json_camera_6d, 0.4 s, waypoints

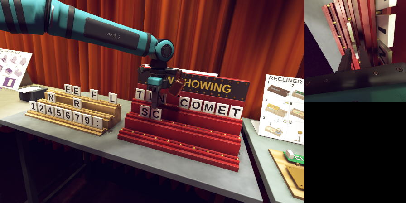R 12 13 732, -9 94 32, 32 -28 90, 20. Camera 400, 9 -94 -32
{"arm": {"position": [0.012, 0.013, 0.732], "rotation": [-0.942, -0.184, 0.281, 0.324, -0.276, 0.905], "gripper": 0.020}}

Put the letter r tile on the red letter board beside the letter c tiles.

{"arm": {"position": [-0.132, -0.023, 0.764], "rotation": [-0.942, -0.184, 0.280, 0.323, -0.277, 0.905], "gripper": 0.020}}
